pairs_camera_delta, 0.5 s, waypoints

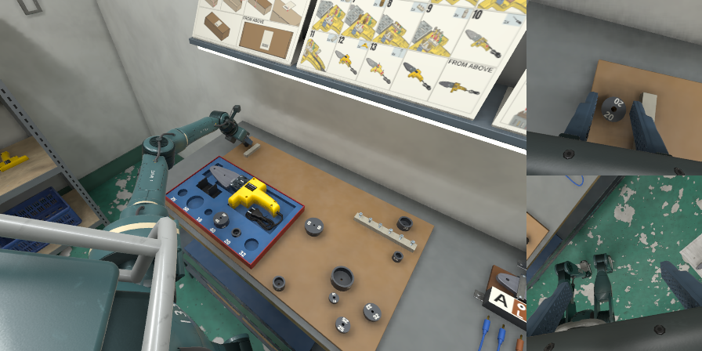R 223 366 191, 4 71 71, 29 67 -68, 110. L -77 -156 1171, 41 24 88, 76 44 -48, 41. Base. Camera 1561, -4 -71 -71

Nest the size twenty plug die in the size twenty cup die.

R: position x=+0 y=+0 z=+0 | L: position x=+0 y=+2 z=+1 rotation rx=+0.0 ry=+0.0 rz=+0.1 grip=-23 | base forward=+0 left=+0 turn_left=+0.0
